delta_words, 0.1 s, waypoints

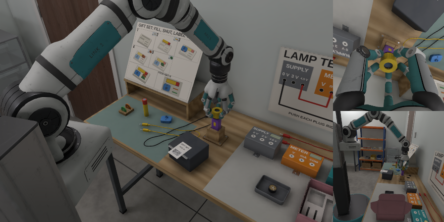R 166 656 871, 0 100 0, -34 0 94, 49, tips 0 -32 146, 30 -10 146, 19 26 147, -19 26 147, -31 -10 147. Camera 1601, -4 59 80, 100 6 0

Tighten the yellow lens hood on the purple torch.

R near 1 ccw 33 close 10t500504500i496501500m496495499r504495499l505502500
